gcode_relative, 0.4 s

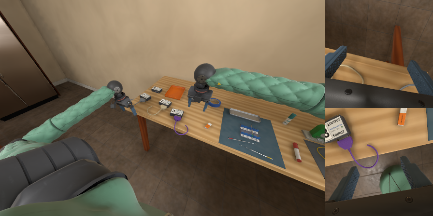R 644 144 218, 16 1 -99, 7 -100 0, 75. L 500 576 83, 16 -14 -98, -1 99 -14, 110. Camera 131 52 610, 65 41 -64, 54 -84 0

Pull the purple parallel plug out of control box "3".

T1 G91 G1 X1.8 Y16.9 Z-18.8 A0.1 B-2.6 C1.0 S75.0
T2 G91 G1 X37.8 Y-34.7 Z-3.8 A0.8 B5.2 C1.5 S110.0
